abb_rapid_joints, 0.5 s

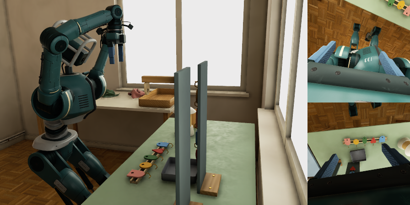R joints 158 21 -113 79 -30 109 -125, 337 -103 506, 0 0 -100, 0 100 0, 110. L joints 167 32 -108 89 155 -115 62, 249 146 531, 0 0 -100, 0 -100 0, 110. Torso joints 295. Base. Camera 772 -1290 599, -21 95 -23, 98 21 -3
T_ROB_R: MoveAbsJ [157.8,21.4,-112.9,79.3,-30.4,108.8,-125.1], vmax, fine, tool0;
T_ROB_R: g_MoveTo 110.0;
T_ROB_L: MoveAbsJ [166.8,31.7,-108.2,89.3,155.4,-115.2,62.3], vmax, fine, tool0;
T_ROB_L: g_MoveTo 110.0;
Set_torso [295.3];
Set_base [0.0,0.0,0.0];

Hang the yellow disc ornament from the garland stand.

T_ROB_L: MoveAbsJ [166.8,31.8,-108.2,89.3,155.4,-115.2,62.3], vmax, fine, tool0;
Set_base [25.6,78.5,0.1];
